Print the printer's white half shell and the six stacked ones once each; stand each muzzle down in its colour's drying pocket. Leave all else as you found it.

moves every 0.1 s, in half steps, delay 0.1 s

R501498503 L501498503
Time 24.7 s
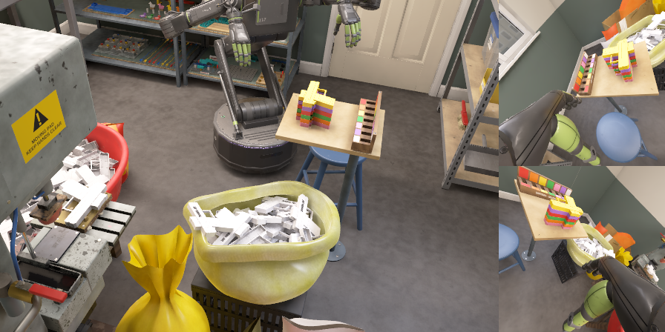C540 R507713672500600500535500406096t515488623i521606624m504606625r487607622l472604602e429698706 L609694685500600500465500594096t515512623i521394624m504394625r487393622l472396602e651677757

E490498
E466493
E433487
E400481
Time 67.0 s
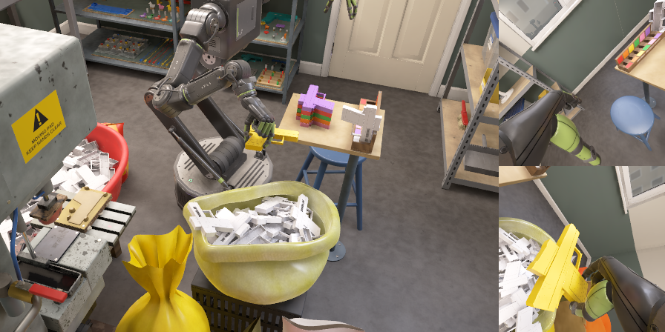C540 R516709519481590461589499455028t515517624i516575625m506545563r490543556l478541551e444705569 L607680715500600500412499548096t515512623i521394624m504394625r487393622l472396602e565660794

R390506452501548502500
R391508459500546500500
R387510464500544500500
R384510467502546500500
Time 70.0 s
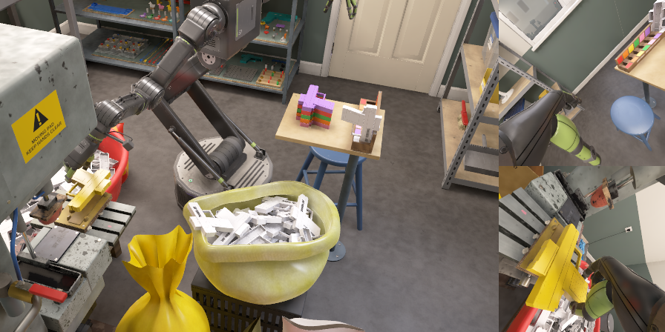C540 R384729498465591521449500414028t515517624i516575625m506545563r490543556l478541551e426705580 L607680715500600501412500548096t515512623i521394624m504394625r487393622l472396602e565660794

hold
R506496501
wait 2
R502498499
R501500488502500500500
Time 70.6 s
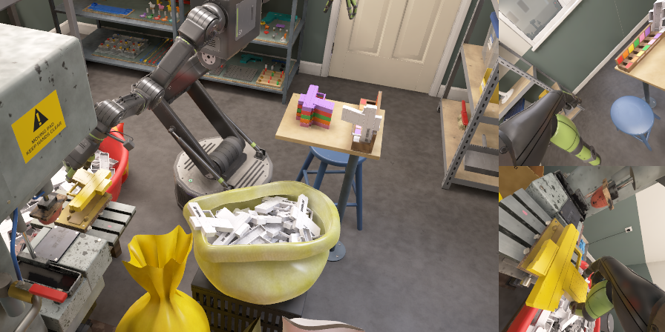C540 R384729498465591521449500414028t515517624i516575625m506545563r490543556l478541551e426706580 L607680715500600501412500548096t515512623i521394624m504394625r487393622l472396602e565660794

R498502473
R495508462502498500500
R493514461504498501500
R496516474
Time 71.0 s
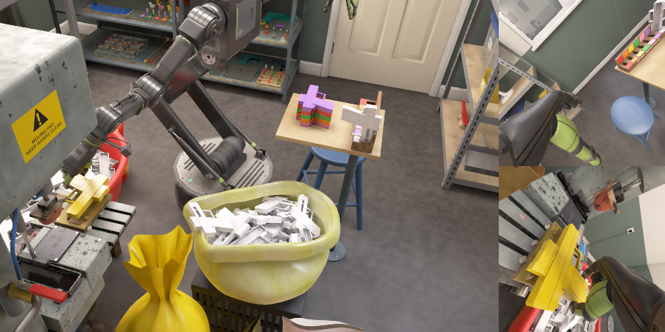C540 R383731492465591523450502414028t515517624i516575625m506545563r490543556l478541551e427701576 L607680715500600501412500548096t515512623i521394624m504394625r487393622l472396602e565660794

R499516489
R500514498
R502508500t501517497i501483497l500501500
Rt500506499i500494499l500501500
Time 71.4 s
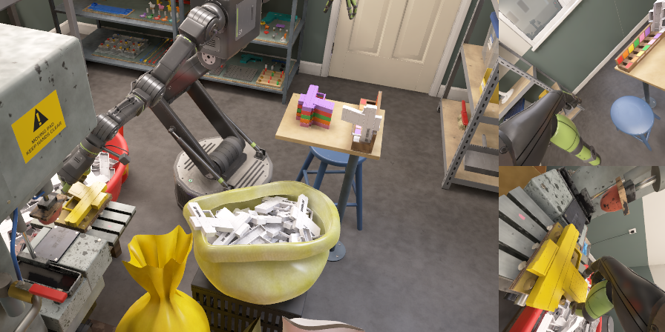C540 R383735490465591523450503413028t515517624i516576625m506545563r490543556l478541551e429698573 L607680715500600501412500548096t515512623i521394624m504394625r487393622l472396602e565660794

R502500500t500499500i500501500l500499500
Rt500497500i501503500l500499500
Rt500495500i501505500
Rt500492500i500508500m500499505r500498503l501499503
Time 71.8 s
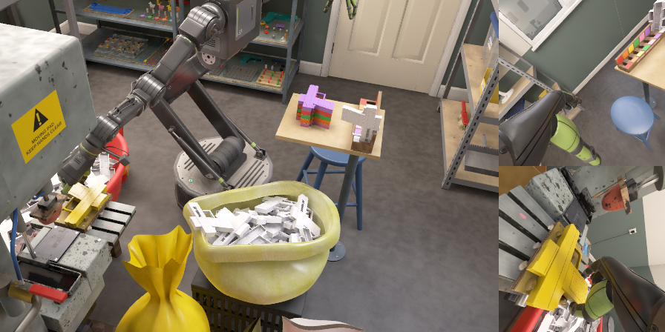C540 R383735490465591523450503413033t515514624i516579625m506545563r490543556l478541551e429698573 L607680715500600501412500548096t515512623i521394624m504394625r487393622l472396602e565660794

Rt500495500i499505500m500498507r500496505
Rm500498507r500499505l501499506
R504492501m500500506r500500503
R511474497m500500504r500500502
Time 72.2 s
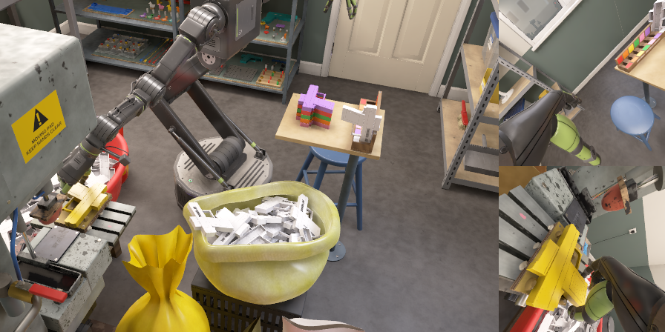C540 R383735490465591523450503413040t515509624i515584625m506543571r490541561l478539556e429698573 L607680715500600501412500548096t515512623i521394624m504394625r487393622l472396602e565660794

R519454490t500501500m500500503r500500502l500500502
R524446487r500500502
R521448489r500500502l500500502
R514468493r500500502
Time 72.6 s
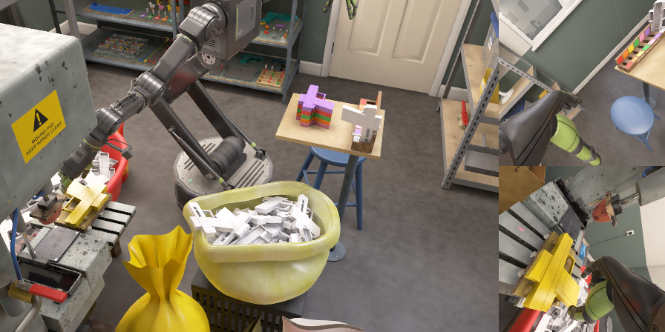C540 R387725487464591523450502413039t515509624i515584625m506543574r490541564l478539559e430694570 L607680715500600501412500548096t515512623i521394624m504394625r487393622l472396602e565660794

Rr500500502l501500501
hold
Rr500499501
R503494503t500499500i500501500
R510484511493498496500e488516516
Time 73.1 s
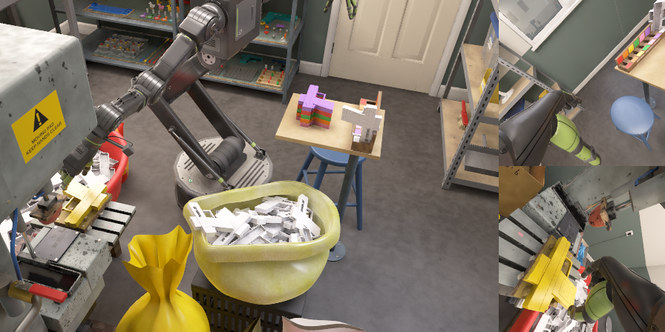C540 R387724487465591523450503413039t515509624i515584625m506543574r490541566l479539560e430693570 L607680715500600501412500548096t515512623i521394624m504394625r487393622l472396602e565660794

R518470521485498494500
R527452540476498490500
R539436553469498484500
R542424562464496481500
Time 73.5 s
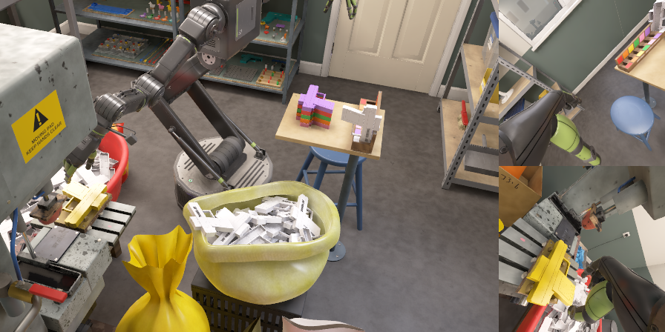C540 R391718491469594512451495413040t515509624i515585625m506543574r490540566l479539560e427701575 L607680715500600501412500548096t515512623i521394624m504394625r487393622l472396602e565660794

R548416565458494479500
R550408556454496476500
R549402535452496476500
R548396508452494476500e522504487
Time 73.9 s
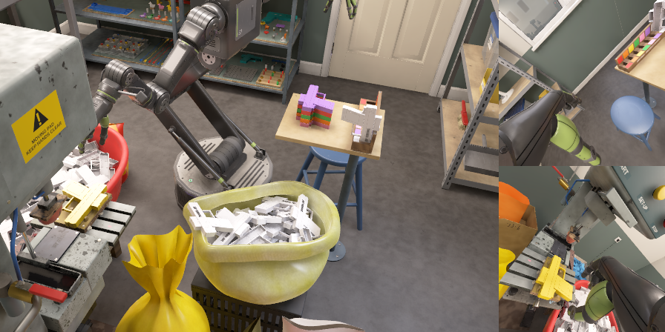C540 R402698503486596477451473417041t515509624i515585625m506543574r490540566l479539560e432714583 L607680715500600501412500548096t515512623i521394624m504394625r487393622l472396602e565660794

R547394487452494476500
R543394476452494476500
R544392472450494475500
R542396471452496478500
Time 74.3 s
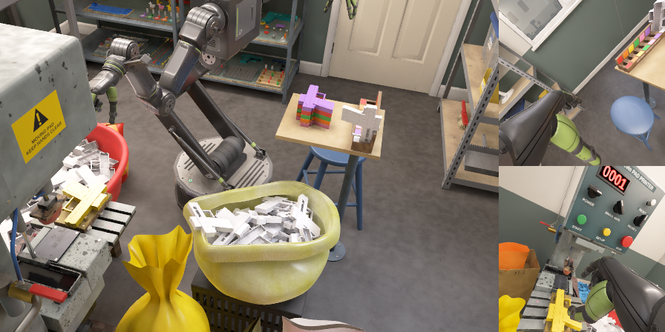C540 R411678500502585447449455427041t515509624i515585625m506543574r490540566l479539560e436712579 L607680715500600501412500548096t515512623i521394624m504394625r487393622l472396602e565660794

R540404471456496479500
R529422464465496483500
R513450456476496490500
R501474453487498495500
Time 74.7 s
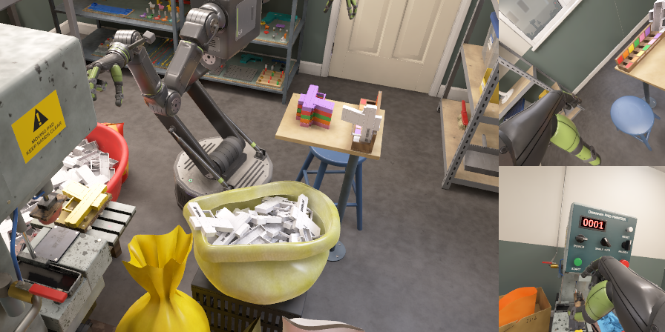C540 R419657492515563424443443442041t515509624i515585625m506543574r490540566l479539560e441708572 L607680715500600501412500548096t515512623i521394624m504394625r487393622l472396602e565660794

R494490459495500497500e494486492
R495496472
R498498485
R502500499
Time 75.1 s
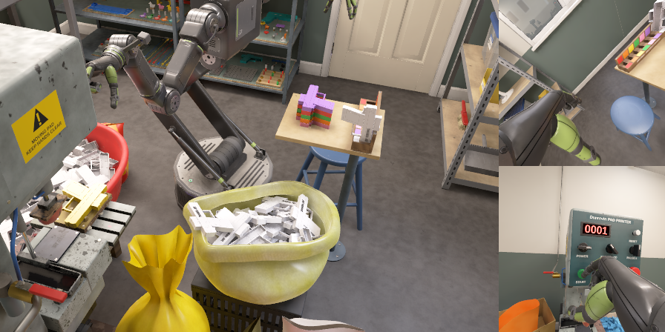C540 R418653483518557420441441445040t515509624i515584625m506543574r490540566l479539560e441705570 L607680715500600501412500548096t515512623i521394624m504394625r487393622l472396602e565660794

R506502510
R509504529501500502500i501503500
R515504549501498506500t500501500i501500500
R512510552500492518500t500503500i500496500
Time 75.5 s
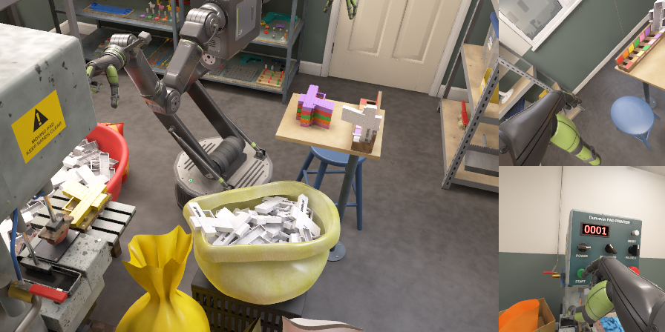C540 R419654485517558420442441445041t515509624i515585625m506543574r490540566l479539560e441706571 L607680715500600501412500548096t515512623i521394624m504394625r487393622l472396602e565660794

R504522542500486533500t500511500i500489500m500500498r500501498l500500498
R495534530501480546500t500504500i500496500m500501500r500501500l500499500
R489542520503474556500t501512499i501489499m500500498r500500498l500500498
R486544515502472560500t500497500i500504500m500500502r500500501l500500501
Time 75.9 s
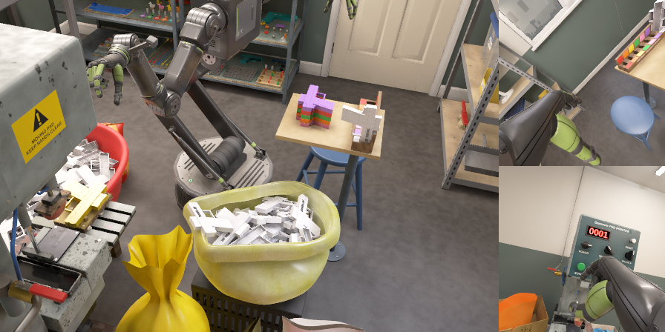C540 R419660495510561422467428439030t515516624i516578625m506544573r490541565l479539559e437714580 L607680715500600501412500548096t515512623i521394624m504394625r487393622l472396602e565660794

R485544513500472560500i499505500e454518554
R486546513499474562500
R486546515501474562500
R486546515501472562500
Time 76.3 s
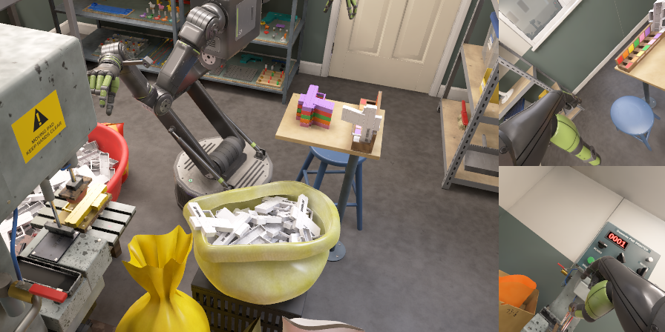C540 R415670499497563423515424437034t515513624i515581625m506543575r490540566l479539560e427717592 L607680715500600500412500548096t515512623i521394624m504394625r487393622l472396602e565660794

R486546513499472562500
R486548513500474560500
R486548515501472562500
R486546515501472562500
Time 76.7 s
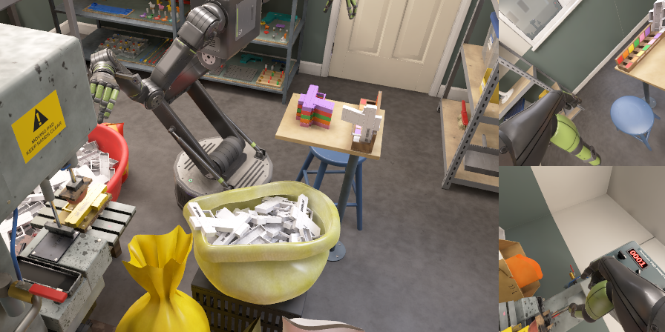C540 R411679501486560421554438443034t515513624i515581625m506543575r490541566l479539560e421717599 L607680715500600500412500548096t515512623i521394624m504394625r487393622l472396602e565660794

R484548515501474562500
R485548513500474560500
R485550513500472560500
R485556509499476553500
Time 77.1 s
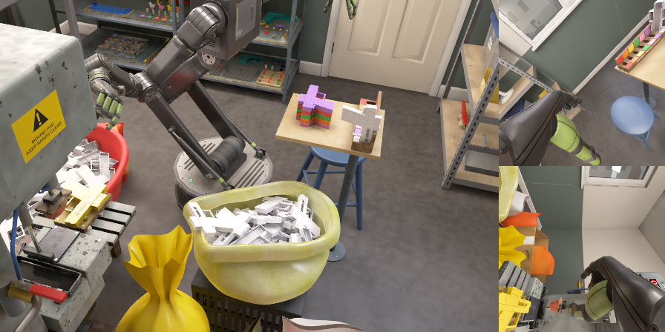C540 R407689505477551417586471458034t515513624i515581625m506543575r490541566l479539560e415715607 L607680715500600500412500548096t515512623i521394624m504394625r487393622l472396602e565660794

R487564501498484541500e504510517
R490574491498490524500
R494580482497496512500
R497570481
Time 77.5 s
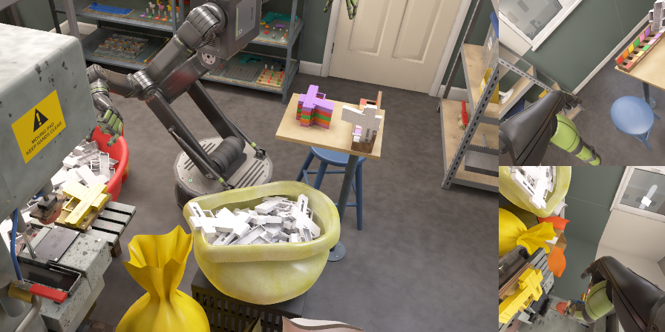C540 R403703505474543413596499470034t515513624i515581625m506543575r490541566l479539560e415717611 L607680715500600500412500548096t515512623i521394624m504394625r487393622l472396602e565660794

R499548487498500501500
R499524494
R500508498
hold
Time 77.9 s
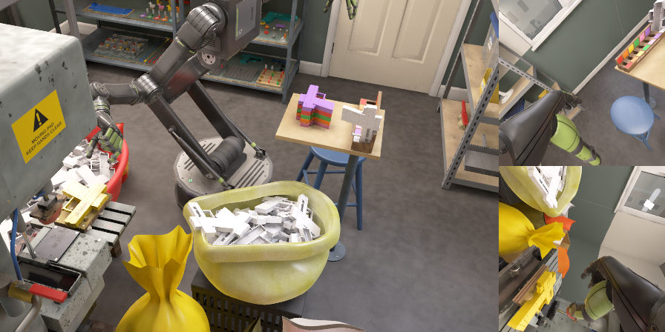C540 R403715502473541413596500471034t515513624i515581625m506543575r490541566l479539560e419720611 L607680715500600501412500548096t515512623i521394624m504394625r487393622l472396602e565660794

hold
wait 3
R501508496498500501500
R500522492493500502500
R498544485487502503500
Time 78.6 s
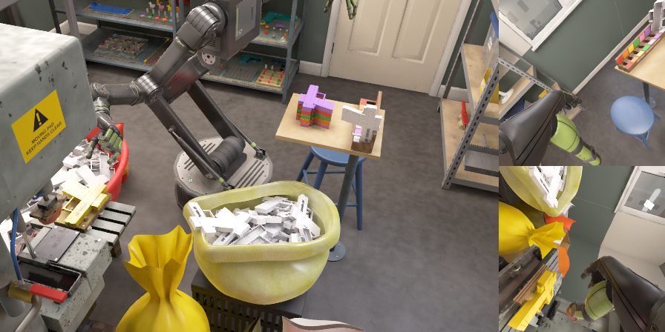C540 R402715502473540412596500471034t515513624i515581625m506543575r490541566l479539560e419720611 L607680715500600500412500548096t515512623i521394624m504394625r487393622l472396602e565660794

R497558481482502506500
R495562480482500506500
R497558481486500505500
R496548483491502504500
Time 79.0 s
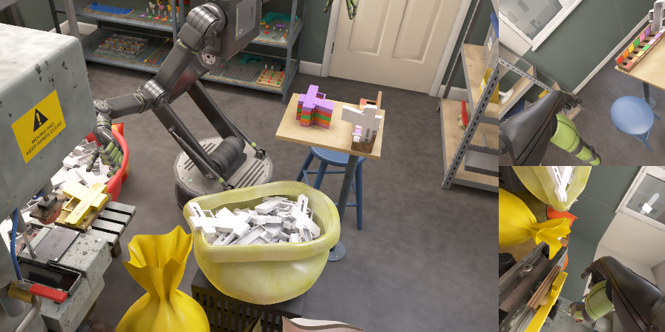C540 R401726498472529409595500470034t515513624i515581625m506543575r490541566l479539560e426726610 L607680715500600500412500548096t515512623i521394624m504394625r487393622l472396602e565660794

R497538487
R498522491498500500500
R501512496
hold
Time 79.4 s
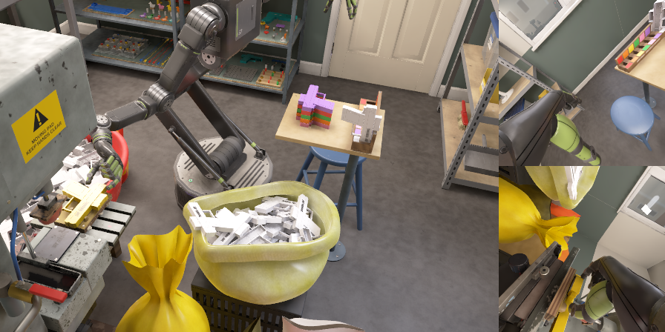C540 R400735495471524407595500470034t515513624i515581625m506543575r490541566l479539560e429727608 L607680715500600500412500548096t515512623i521394624m504394625r487393622l472396602e565660794

hold
Rt500506500i500495500
hold
Ri500495500
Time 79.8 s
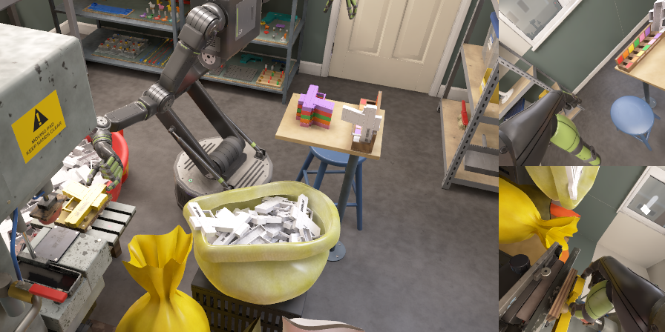C540 R401736495471524407595499470030t515516624i515579625m506543575r490541566l479539560e430727608 L607680715500600500412500548096t515512623i521394624m504394625r487393622l472396602e565660794

Rt499504500i500495500
Ri500495500
Rt500503499m500500499
Rt501513498i501487498m500500497r500500498l500500498
Rt502522495i503479495r500500497l501500497
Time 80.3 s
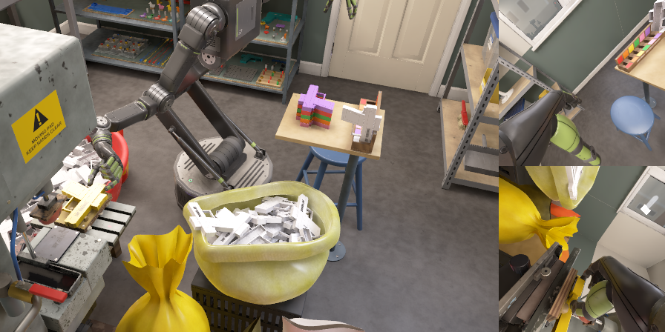C540 R400736495471524407595499470026t515518624i515575626m506543574r490541566l479539560e430727608 L607680715500600501412500548096t515512623i521394624m504394625r487393622l472396602e565660794

Rt502524494i503477494m500500497r500500497
R500494498t502526493i503475493m500500497r500500497l501501497
R502486499i503475493m500500497r500500497
R502470500m500500497r500500497l500500498
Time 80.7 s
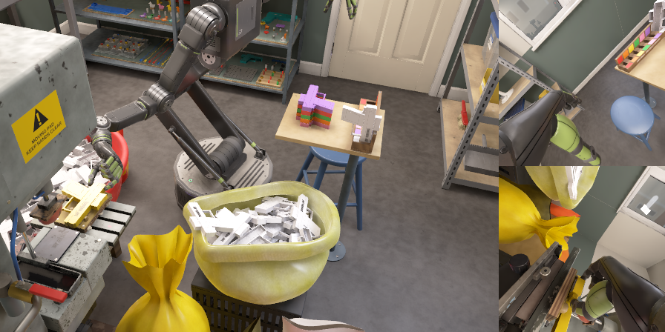C540 R400735495471524407595499470023t515520624i514574625m506543570r490540562l479540556e429727608 L607680715500600501412500548096t515512623i521394624m504394625r487393622l472396602e565660794

R505456505m500500497r500500497l500500498
R507448514
R509446523m500500497r500501497l500501498
R509456523
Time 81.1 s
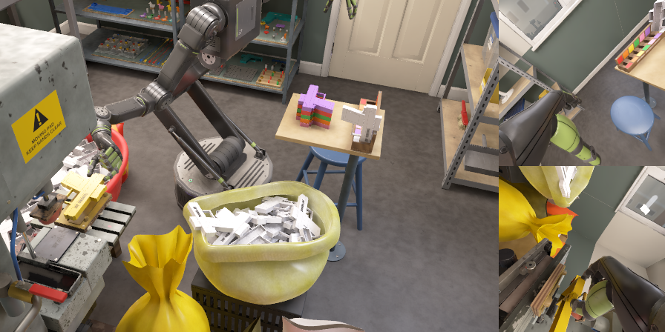C540 R401725498471524408595500470023t515520624i514574625m507544566r490541558l479540553e427726611 L607680715500600501412500548096t515512623i521394624m504394625r487393622l472396602e565660794

R508470516
R504486509m500501498r499501499l500501499
hold
hold
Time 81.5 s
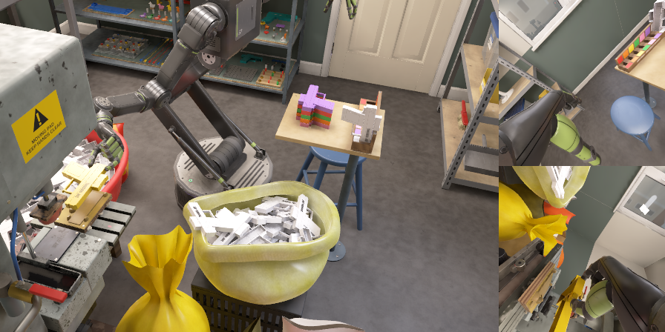C540 R402721500471524408595500470024t515520624i514574625m507544564r490542557l478541552e426726613 L607680715500600500412500548096t515512623i521394624m504394625r487393622l472396602e565660794

Rm500501499r500501499
hold
hold
R520492495504500501500
R542486488509500498500
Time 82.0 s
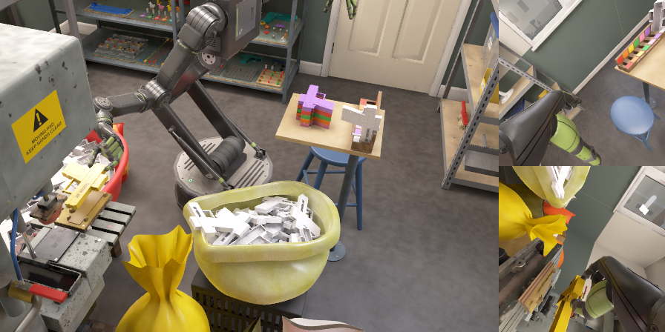C540 R402721500471525408595500470024t515520624i514574625m506545562r490543556l478542551e426726613 L607680715500600500412500548096t515512623i521394624m504394625r487393622l472396602e565660794

R573476479514500495500e506500483
R597468472518500494500e507496471
R614462472522500493500e505490462
R620460474525500492500e506484452
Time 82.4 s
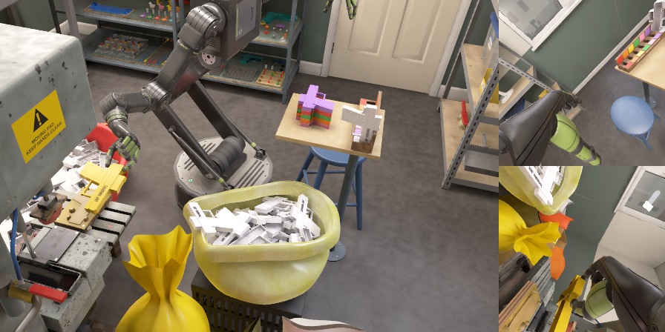C540 R419716495472536411595500470024t515520624i514574625m506545562r490543556l478542551e427726609 L607680715500600501412500548096t515512623i521394624m504394625r487393622l472396602e565660794

R620462480525500492500e510482445
R623464485525498492500e513478437
R624464489525498492500e518474434
R623464495525500492500
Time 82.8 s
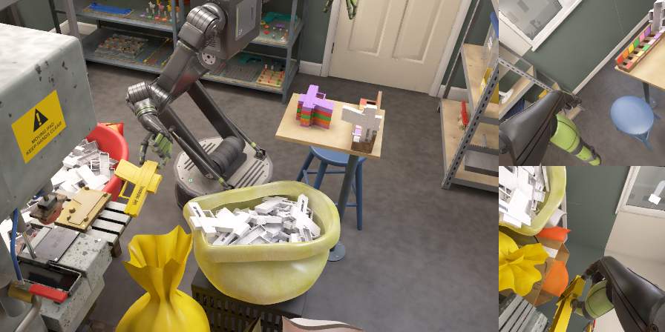C540 R446709491475554419595500470024t515520624i514574625m506545562r490543556l478542551e429722597 L607680715500600501412500548096t515512623i521394624m504394625r487393622l472396602e565660794

R623462501525500492500
R624464508527500492500
R618466513525498492500
R613468518525498492500
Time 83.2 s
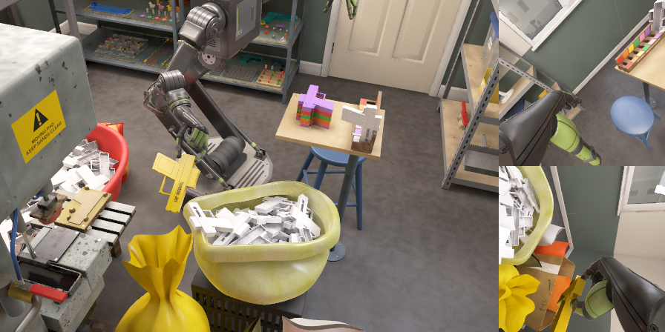C540 R473701492478569431595501470024t515520624i514574625m506545562r490543556l478542551e433714582 L607680715500600501412500548096t515512623i521394624m504394625r487393622l472396602e565660794

R612468523525500490500
R615468528525500490500
R615470535525498492500
R614472540527498492500e539440450
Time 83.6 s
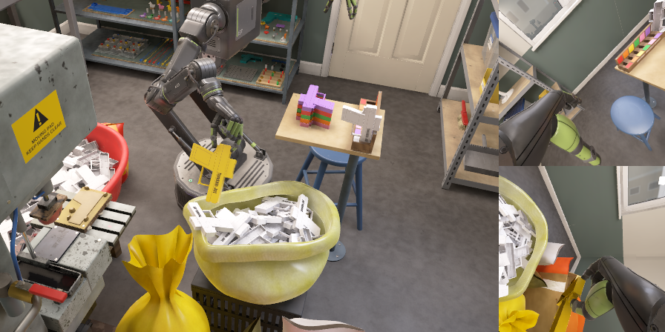C540 R498695498482582445596501470024t515520624i514574625m506545562r490543556l478542551e440702569 L607680715500600501412500548096t515512623i521394624m504394625r487393622l472396602e565660794

R610472546527500490500e546444456
R607472549527500490500t501525494e553452461
R604474556527498490500e569470470
R602474562528498488500
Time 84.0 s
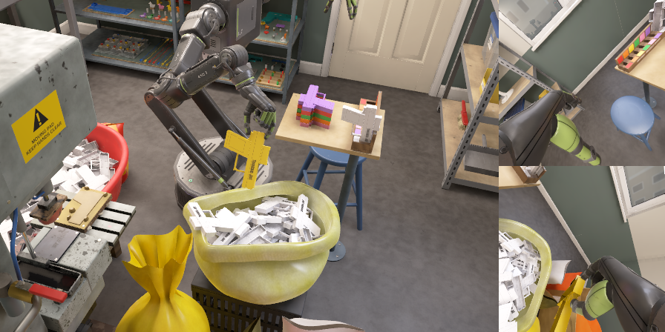C540 R521690509487592463596502471024t515520624i514574625m506545562r490543556l478542551e449689559 L607680715500600501412500548096t515512623i521394624m504394625r487393622l472396602e565660794

R603474568528500488500
R600476572527500490500
R594478577527498490500
R589480582527498490500e580496503
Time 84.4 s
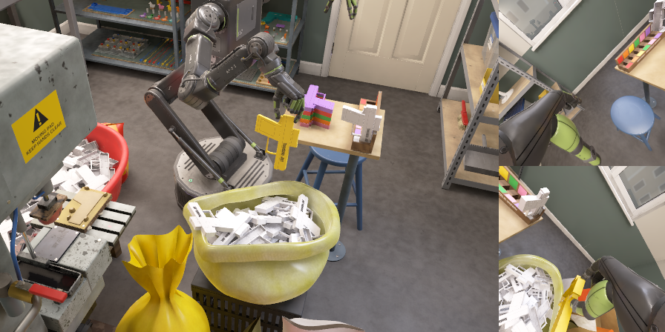C540 R544685525493598483596501471024t515520624i514574625m506545562r490543556l478542551e469687556 L607680715500600501412499548096t515512623i521394624m504394625r487393622l472396602e565660794

R583480588527498490500e567488504
R576480591529500491500e553482503
R573482596529500491500e554490507
R568484599529500491500e556500514
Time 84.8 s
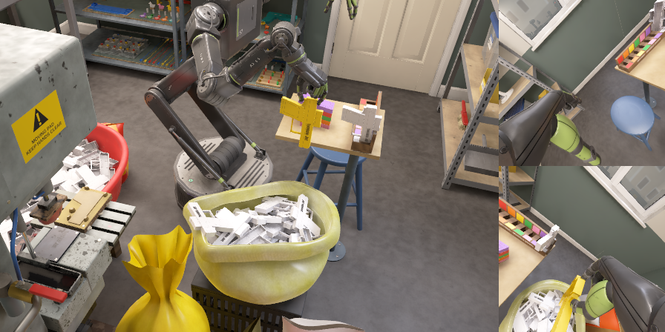C540 R562681545500600504596501472024t515520624i514574625m506545562r490543556l478542551e484685556 L607680715500600501412499548096t515512623i521394624m504394625r487393622l472396602e565660794

R561484604529498491500e546500513
R554484606531498491500e542502514
R547486610531500491500
R543486611529500491500
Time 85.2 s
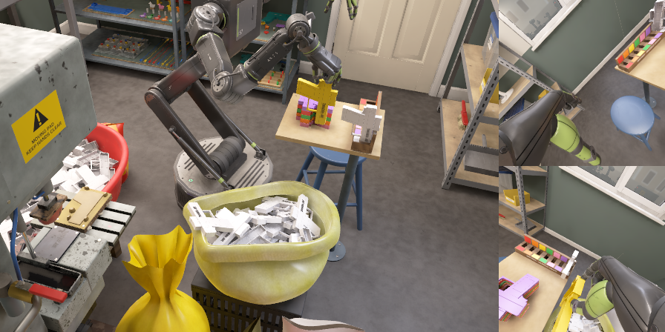C540 R575678569505596526596502473024t515520624i514574625m506545562r490543556l478542551e495685559 L607680715500600501412499548096t515512623i521394624m504394625r487393622l472396602e565660794

R541488609527500492500
R541490601522500493500
R552494591
R563500577
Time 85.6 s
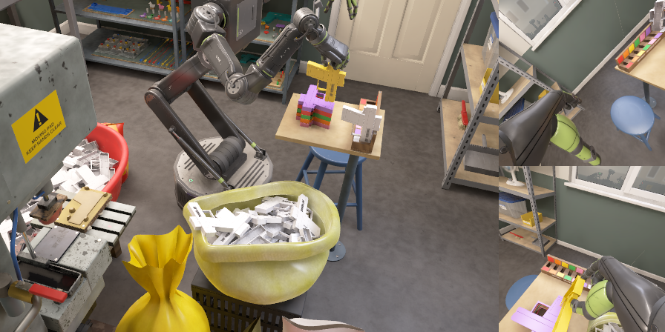C540 R585676593510590542596502473024t515520624i514574625m506545562r490543556l478542551e506689566 L608680715500600501412499548096t515512623i521394624m504394625r487393622l472396602e565660794

R576506560
R583514539498500500500
R588522511
R591530491
